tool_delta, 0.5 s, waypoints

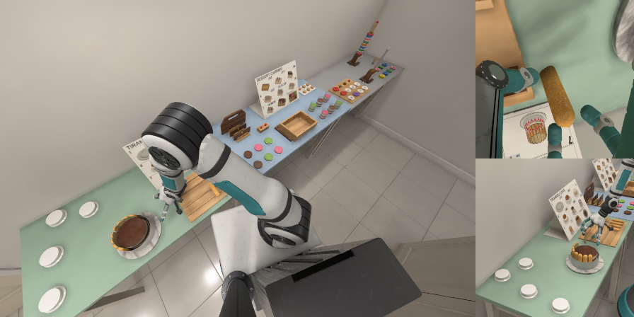R -371 820 290, -48 86 17, -80 -51 30, 65, tips 0 -41 147, 112 -37 129, 24 33 147, -24 33 147, -111 -36 131. Base. Camera 888, 0 84 54, 100 0 0

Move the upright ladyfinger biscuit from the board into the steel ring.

R500520497556499503480t500509500i500500500m495492500r505493500l498499498 B500500500
